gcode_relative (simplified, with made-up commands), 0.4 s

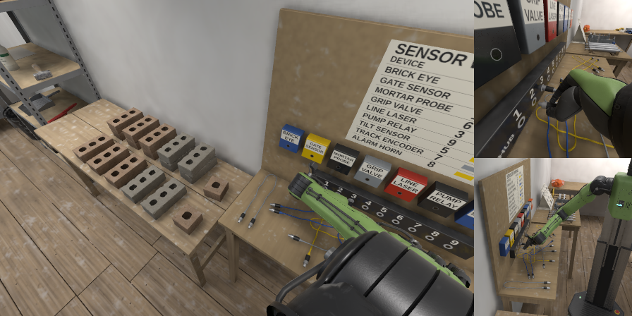R 281 -590 937, 18 -52 -83, -92 -39 4, 3, tips 15 34 124, 16 59 125, 7 46 62, -10 44 55. Base. Head -34 46. Camera 116 -46 1624, 58 -39 -72, -56 -83 0

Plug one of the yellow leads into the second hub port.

G91 G1 X2.2 Y-6.0 Z0.4 A-0.5 B-0.7 C-3.8 S0.0
